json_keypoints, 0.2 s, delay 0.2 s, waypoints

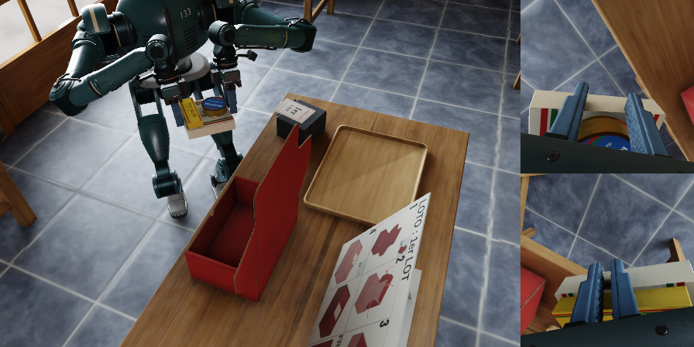R 468 -60 147, 25 4 -97, -97 7 -25, 9. L 461 96 147, 24 -5 -97, 97 1 24, 38. Base. Camera 1475 -152 925, -67 21 -71, 34 94 -4
{"right": {"points": [438.0, -64.6, 263.5, 482.2, -61.3, 151.0, 453.9, -59.1, 143.8]}, "left": {"points": [431.5, 101.7, 263.6, 488.9, 96.3, 154.5, 432.4, 95.7, 140.3]}, "base": [0.0, 0.0, 0.000]}

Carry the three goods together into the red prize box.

{"right": {"points": [436.4, -59.5, 265.5, 481.2, -51.5, 153.5, 452.5, -49.4, 146.1]}, "left": {"points": [429.7, 96.1, 265.4, 487.9, 85.8, 157.0, 431.5, 85.6, 142.4]}, "base": [3.5, -14.7, 0.016]}
